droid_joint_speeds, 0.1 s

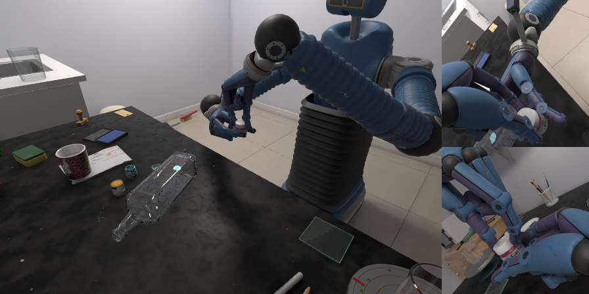R joints 75 29 -48 93 89 -28 57, 877 58 159, -13 99 -9, 99 14 9, 11, tips 16 27 145, 15 69 142, 7 37 74, -9 35 58. L joints 99 19 -49 69 94 -96 -40, 895 51 192, 0 0 -100, 0 100 0, 19, tips 16 -16 144, 14 -63 142, 7 -38 67, -10 -36 58. Torso joints 135. Camera 1340 444 459, -59 -63 -50, -72 69 -1

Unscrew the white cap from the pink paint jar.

[0.00, 0.00, 0.00, 0.00, 0.00, 0.00, 0.00, 1.00, 0.000, 0.000, 0.000, 0.000, 0.000, 0.000, 0.000, 0.000, 0.000, 0.000, 0.000, 0.000, 0.00, 0.00, 0.00, 0.00, 0.00, 0.00, 0.00, 0.85, 0.005, 0.046, -0.005, -0.005, -0.051, 0.011, 0.000, 0.000, 0.000, 0.000, 0.000, 0.000, 0.000]
